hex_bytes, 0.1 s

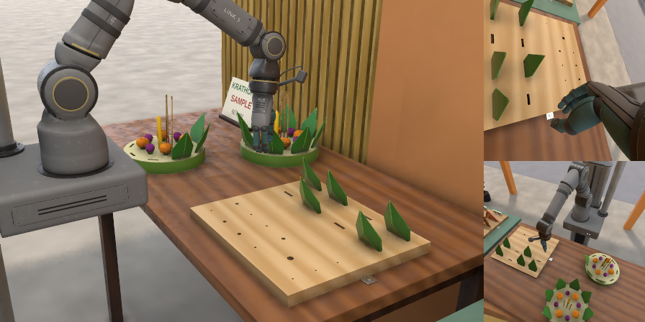R 60 387 1105, 15 92 37, -35 40 -85, 20, tips 13 23 104, 18 56 105, 4 56 105. Base. Camera 507, 0 36 93, 100 0 0

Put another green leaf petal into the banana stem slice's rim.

9008847D37FC8AD99AC02800800800800800800800800800800800800
